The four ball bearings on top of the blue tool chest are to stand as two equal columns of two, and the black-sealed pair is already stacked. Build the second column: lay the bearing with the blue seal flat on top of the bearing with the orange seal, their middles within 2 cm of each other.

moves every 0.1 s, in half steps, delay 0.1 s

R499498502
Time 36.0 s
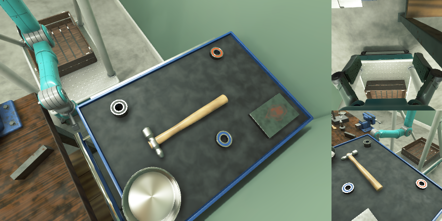C569 R413704316500600500415500447096

R506486505497500498500
R516468509492500497500
R525448516489498494500
R535432521484498491500
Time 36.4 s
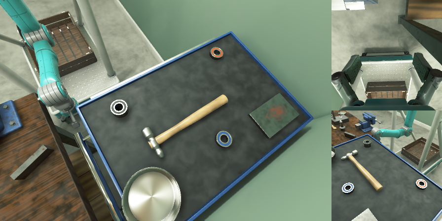C569 R416700317502600496415499447096

R542422524480498490500
R547416525480498490500
R547412525481498488500
R547412525480498487500
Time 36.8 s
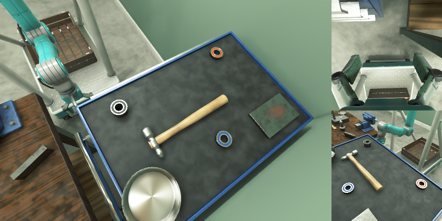C569 R426682322509598482416498446096

R548412526480498487500
R549412524481498488500
R552412521481498488500
R554414518481498488500
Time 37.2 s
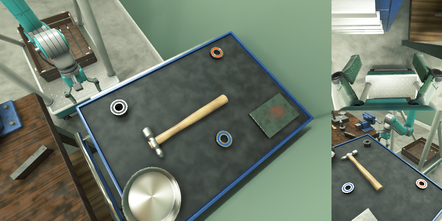C569 R437663328518593467417497445096

R556414515482498487500
R559414511484496488500
R561418508483496490500
R565422503484496491500
